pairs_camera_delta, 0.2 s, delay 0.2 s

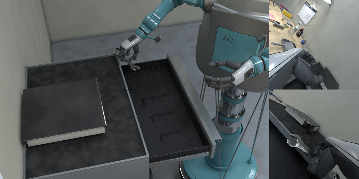R -37 -136 1676, -14 83 54, -90 12 -42, 6, tips 18 32 106, 19 62 107, 6 45 63. L 254 -60 1159, -93 -12 35, 31 -78 54, 46, tips 15 -16 124, 21 -78 125, 4 -78 125. Camera 2011, -3 -75 -67

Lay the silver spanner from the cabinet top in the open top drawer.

R: position x=+64 y=+1 z=-1 rotation rx=-1.1 ry=-19.3 rz=-12.0 grip=-6 thumb thumb_x=+1 thumb_y=+7 thumb_z=-3 index index_x=+1 index_y=-8 index_z=-4 middle middle_x=+0 middle_y=+0 middle_z=+0 | L: position x=+4 y=+45 z=+48 rotation rx=-14.4 ry=+9.5 rz=-1.7 grip=+1 thumb thumb_x=+0 thumb_y=+1 thumb_z=+0 index index_x=+0 index_y=+0 index_z=+0 middle middle_x=+0 middle_y=+0 middle_z=+0
